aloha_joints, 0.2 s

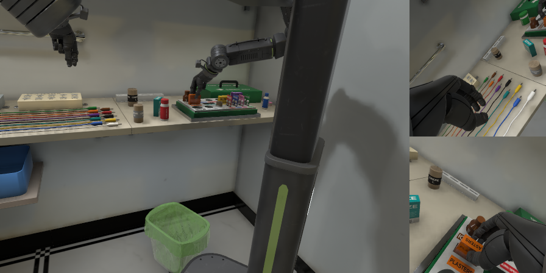R joints -27 44 -9 114 -2 -52 81, 364 -344 876, 14 16 -98, 79 -61 1, 13, tips 13 25 104, 20 51 106, 5 51 105, -9 36 47, -18 35 43. L joints 38 32 -45 95 54 -65 -9, 539 98 1013, 0 0 -100, -64 77 0, 9, tips 13 -28 104, 20 -50 105, 5 -50 105, -8 -34 55, -18 -33 50. Torso joints 891. Base. Camera -168 627 1107, 41 -84 -35, -89 -46 7
[0.664, 0.560, -0.787, 1.666, 0.943, -1.132, -0.162, 0.12, 0.013, -0.028, 0.104, 0.020, -0.050, 0.105, 0.005, -0.050, 0.105, -0.008, -0.034, 0.055, -0.018, -0.033, 0.050, -0.469, 0.765, -0.165, 1.994, -0.033, -0.913, 1.416, 0.16, 0.013, 0.025, 0.104, 0.020, 0.051, 0.106, 0.005, 0.051, 0.105, -0.009, 0.036, 0.047, -0.018, 0.035, 0.043, 0.891, 0.000, 0.000, 0.000]

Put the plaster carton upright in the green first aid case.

[0.664, 0.560, -0.787, 1.666, 0.943, -1.132, -0.162, 0.12, 0.013, -0.029, 0.104, 0.020, -0.050, 0.105, 0.004, -0.051, 0.106, -0.008, -0.034, 0.055, -0.018, -0.033, 0.050, -0.471, 0.767, -0.165, 1.998, -0.031, -0.917, 1.418, 0.23, 0.012, 0.023, 0.104, 0.020, 0.054, 0.106, 0.005, 0.055, 0.105, -0.009, 0.036, 0.047, -0.018, 0.035, 0.043, 0.891, 0.000, 0.000, 0.000]
